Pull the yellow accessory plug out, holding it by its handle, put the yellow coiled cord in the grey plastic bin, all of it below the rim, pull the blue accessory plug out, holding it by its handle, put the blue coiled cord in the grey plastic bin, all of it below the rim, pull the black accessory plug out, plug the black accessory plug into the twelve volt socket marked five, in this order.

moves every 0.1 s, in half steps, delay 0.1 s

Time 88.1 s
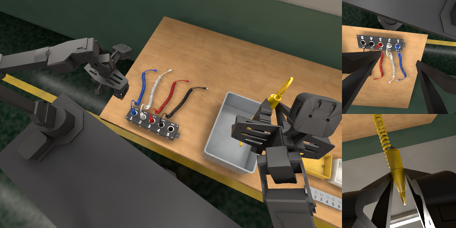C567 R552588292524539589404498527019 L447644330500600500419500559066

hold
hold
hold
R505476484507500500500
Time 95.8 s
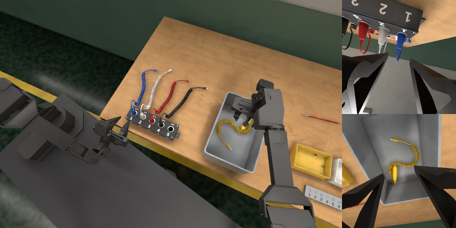C567 R565669309495600500409495541056 L446685319545532583412499548041

L526550549499504502500
L526554555
L525550556
L525542554
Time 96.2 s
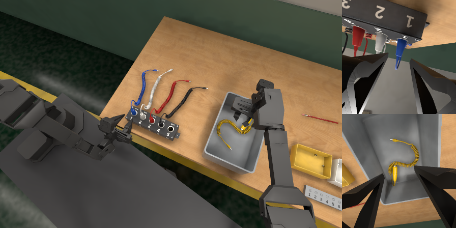C567 R565669309495600500409495541056 L449690324546533582413499549041

L521532548500502503495
L517526540
L510516530
hold
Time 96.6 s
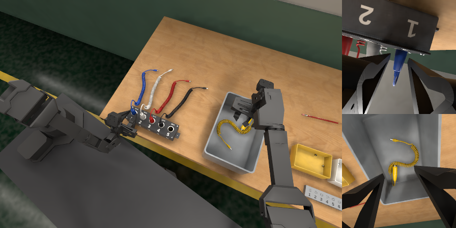C567 R565669309495600500409495541056 L453696332546534582413499550033

hold
hold
hold
L498502503500500500467
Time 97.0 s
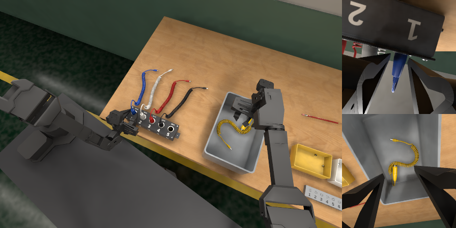C567 R565669309495600501409495541056 L453697333546534582413498550033

hold
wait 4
L509476502500496493500
L516454502500492487500
L517444500500486487500
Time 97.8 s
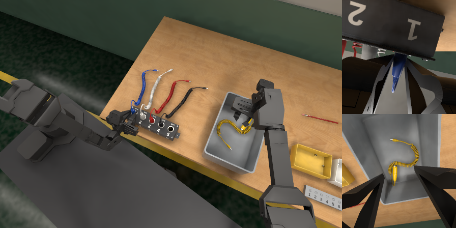C567 R565669309495600501409495541056 L453697333547534582413499550020

L518436503501478486500
L515432504498472486500
L512430504498468486500
L509428504498462486500
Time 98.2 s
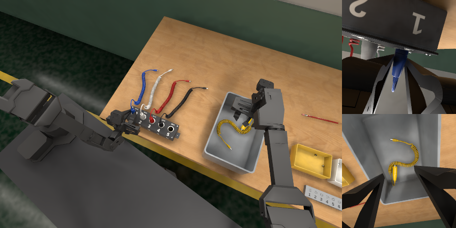C567 R565669309495600501409495541056 L453695334539533586409498542020

L505428504497460488500
L505436504497468488500
L506450502496480489500
hold
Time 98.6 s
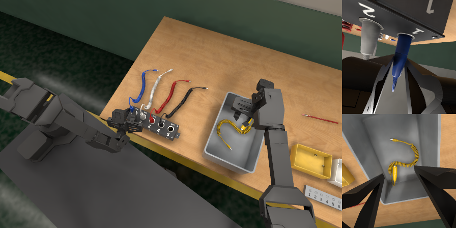C567 R565669309495600501409495541056 L453689335522533592403499524020

hold
R481432498523494500500 L509444502499508492500
R462414497533490500497 L511416506499520492500
R445390496547484498500 L510386513500536493500
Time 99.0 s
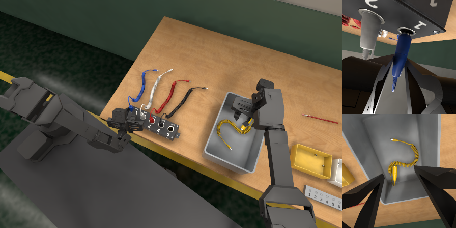C567 R565669309495600501409495541056 L453688335519533592402499521020

R434374498555482496500 L511372518500544493500
R432366497559480495500 L510354520500546493500
R434362495559480495500 L506338522502542491500
R433362492559480495500 L503326522502532491500
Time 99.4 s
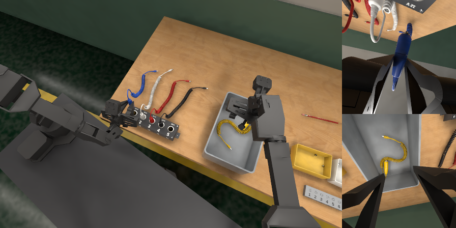C567 R557658310495598521406488532053 L455673337537532587408498540020

R436364489559480495496 L500320523502522491500
R434364488559480495500 L499318522502516491500
R433364489561480496500 L502312521498512489500
R434364488561480496500 L500310520498512486500
